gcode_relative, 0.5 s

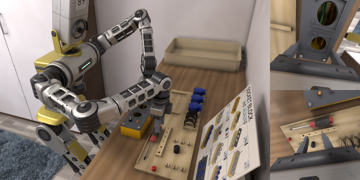R 508 -131 103, 0 1 -100, 4 100 1, 44. L 389 133 45, 0 0 -100, -100 6 0, 96. Base. Camera 675 -836 707, -31 80 -51, 94 34 -4

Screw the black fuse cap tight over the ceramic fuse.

T1 G91 G1 X71.7 Y-28.9 Z-30.5 A-0.4 B0.0 C0.6 S44.1
T2 G91 G1 X0.0 Y0.0 Z0.0 A0.0 B0.0 C0.0 S55.8
